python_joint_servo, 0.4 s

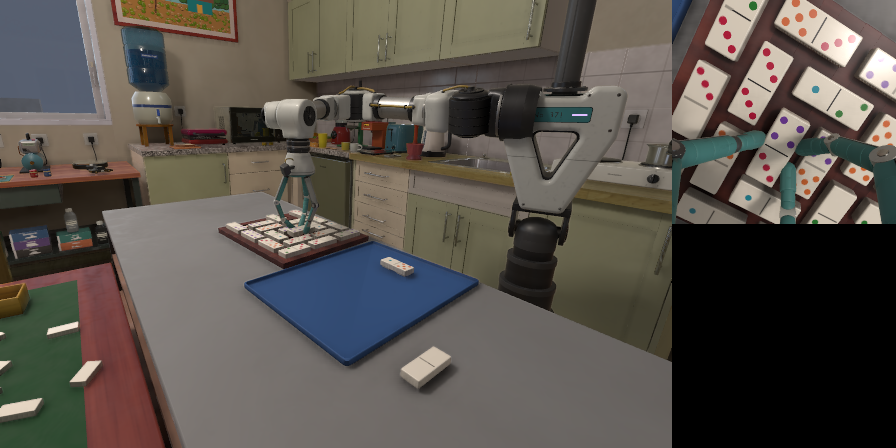R joints 80 104 -80 105 -88 85 -75, 346 -549 37, -1 0 -100, -24 -97 1, 27, tips 0 -26 199, 12 12 197, -12 12 197. Torso joints 278. Base. Camera 1035 11 330, -80 -52 -30, -55 84 2
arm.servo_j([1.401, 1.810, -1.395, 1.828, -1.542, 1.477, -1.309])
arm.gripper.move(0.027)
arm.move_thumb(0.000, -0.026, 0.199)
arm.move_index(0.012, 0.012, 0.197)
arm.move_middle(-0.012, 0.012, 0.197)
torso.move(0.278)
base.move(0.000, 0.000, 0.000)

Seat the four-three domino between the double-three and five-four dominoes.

arm.servo_j([1.388, 1.807, -1.413, 1.828, -1.548, 1.446, -1.305])
arm.gripper.move(0.012)
arm.move_thumb(0.000, -0.012, 0.195)
arm.move_index(0.004, 0.002, 0.193)
arm.move_middle(-0.004, 0.002, 0.193)
